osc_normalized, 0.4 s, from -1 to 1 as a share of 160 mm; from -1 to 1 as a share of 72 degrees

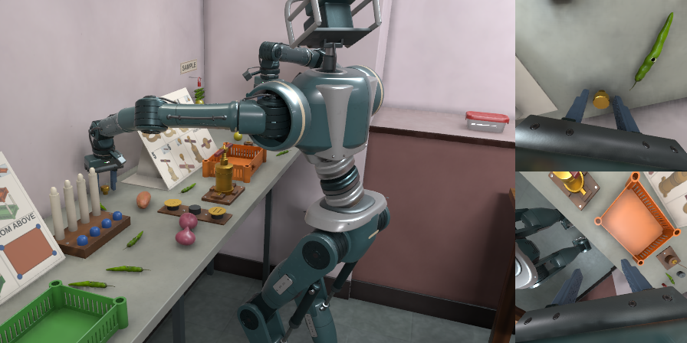R 321 -103 244, 0 0 -100, 98 -18 0, 70. L 611 378 22, 14 -3 -99, 19 98 0, 44. Base. Camera -665 1158 642, 59 -72 -36, -77 -64 3

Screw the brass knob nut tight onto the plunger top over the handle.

[0.000, 0.000, 0.000, 0.000, 0.000, 0.000, -0.28, 0.000, 0.000, 0.000, 0.000, 0.000, 0.000, 0.71, 0.000, 0.000, 0.000]
